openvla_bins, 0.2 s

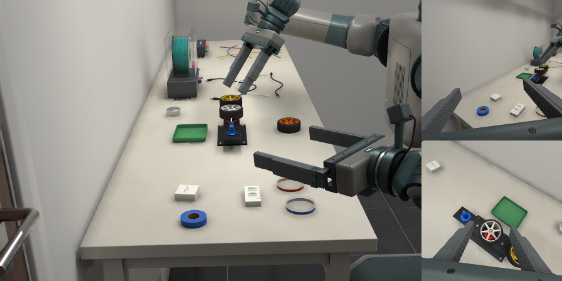R 67 -148 1478, -50 86 5, -45 -31 84, 74. L 132 10 913, -66 -18 73, 74 -31 59, 128. Camera 545, -5 -93 -36

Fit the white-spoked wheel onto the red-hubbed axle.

137 99 123 128 128 128 148 128 128 128 128 128 128 255
